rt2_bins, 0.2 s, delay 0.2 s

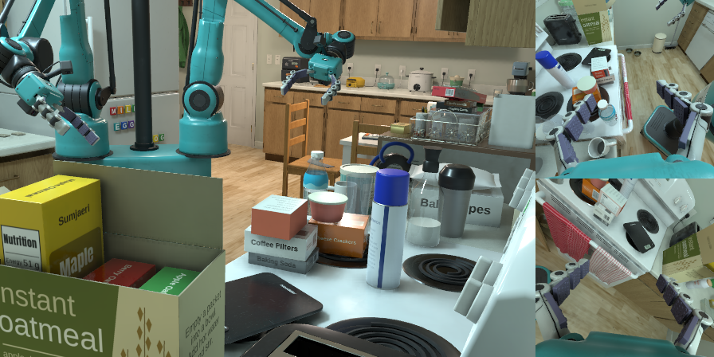R 508 -140 257, 51 62 -60, 86 -38 34, 116. L 316 403 324, 57 -64 -52, -68 -72 14, 107. Camera 1653 -45 464, -93 25 -25, 25 97 3

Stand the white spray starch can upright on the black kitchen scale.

0 128 128 128 128 128 128 0 163 131 125 134 140 145 20
